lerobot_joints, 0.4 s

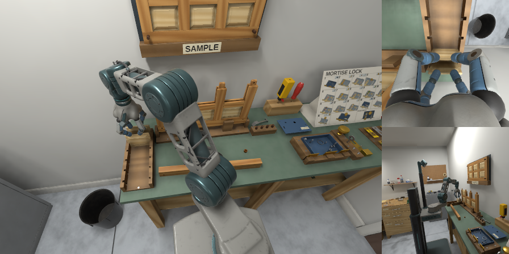R joints -23 -17 24 88 0 69 -6, 538 328 89, 0 0 -100, 71 71 0, 43, tips 0 -31 157, 31 0 157, 0 31 157, -31 0 157. Torso joints 556. Base. Head -9 49. Camera 18 152 656, 65 -10 -75, -15 -99 0
{"j1.pos": -22.7, "j2.pos": -16.5, "j3.pos": 23.9, "j4.pos": 87.7, "j5.pos": 0.4, "j6.pos": 68.5, "j7.pos": -6.1, "grip.pos": 27, "thumb_x.pos": 0.0, "thumb_y.pos": -31.0, "thumb_z.pos": 157.4, "index_x.pos": 30.7, "index_y.pos": 0.0, "index_z.pos": 157.0, "middle_x.pos": 0.0, "middle_y.pos": 30.8, "middle_z.pos": 157.2, "ring_x.pos": -30.9, "ring_y.pos": 0.0, "ring_z.pos": 157.2, "t1.pos": 555.9, "forward.pos": 0.0, "left.pos": 0.0, "turn_left.pos": 0.0, "pan.pos": -8.6, "tilt.pos": 48.6}

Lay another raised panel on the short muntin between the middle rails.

{"j1.pos": -22.5, "j2.pos": -16.7, "j3.pos": 24.1, "j4.pos": 89.1, "j5.pos": 0.2, "j6.pos": 66.7, "j7.pos": -5.8, "grip.pos": 27, "thumb_x.pos": 0.0, "thumb_y.pos": -30.5, "thumb_z.pos": 156.8, "index_x.pos": 30.4, "index_y.pos": 0.0, "index_z.pos": 156.9, "middle_x.pos": 0.0, "middle_y.pos": 30.2, "middle_z.pos": 157.1, "ring_x.pos": -31.0, "ring_y.pos": 0.0, "ring_z.pos": 157.2, "t1.pos": 556.0, "forward.pos": 0.1, "left.pos": 0.0, "turn_left.pos": 0.0, "pan.pos": -8.6, "tilt.pos": 48.6}
